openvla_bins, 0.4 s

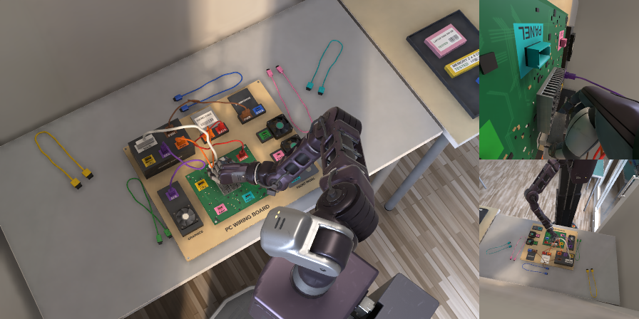R -61 19 1674, -50 -43 75, -85 40 -34, 28, tips 2 12 103, 11 68 105, 5 38 53, -8 36 47, -18 35 43. Base. Camera 1583, 3 -40 -92

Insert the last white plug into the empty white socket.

128 124 117 128 128 128 40 127 128 128 128 128 128 128 128 128 128 128 128 128 128 128 128 128 128
